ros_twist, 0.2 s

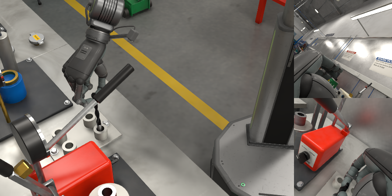R 503 -688 135, 12 9 -99, 84 -54 5, 1, tips 21 42 128, 22 67 129, 7 54 74, -12 51 66, -26 50 61. L 630 332 194, 83 -56 3, -49 -76 -43, 114, tips 18 13 147, 25 -124 148, 5 -124 149, -15 -125 145, -33 -123 122. Camera 1212 -440 855, -71 -10 -69, -13 99 -1

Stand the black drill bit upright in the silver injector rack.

right_twist: {linear: {x: 0.000, y: 0.002, z: -0.041}, angular: {x: 0.00, y: 0.00, z: 0.00}}
right_gripper: {position: 0.000}
right_thumb: {thumb_x: 0.000, thumb_y: 0.000, thumb_z: 0.000}
right_index: {index_x: 0.000, index_y: 0.000, index_z: 0.000}
right_middle: {middle_x: 0.000, middle_y: 0.000, middle_z: 0.000}
right_ring: {ring_x: 0.000, ring_y: 0.000, ring_z: 0.000}
right_little: {little_x: 0.000, little_y: 0.000, little_z: 0.000}
left_twist: {linear: {x: 0.000, y: 0.000, z: 0.000}, angular: {x: 0.00, y: 0.00, z: 0.00}}
left_gripper: {position: 0.114}
left_thumb: {thumb_x: 0.000, thumb_y: 0.000, thumb_z: 0.000}
left_index: {index_x: 0.000, index_y: 0.000, index_z: 0.000}
left_middle: {middle_x: 0.000, middle_y: 0.000, middle_z: 0.000}
left_ring: {ring_x: 0.000, ring_y: 0.000, ring_z: 0.000}
left_little: {little_x: 0.000, little_y: 0.000, little_z: 0.000}
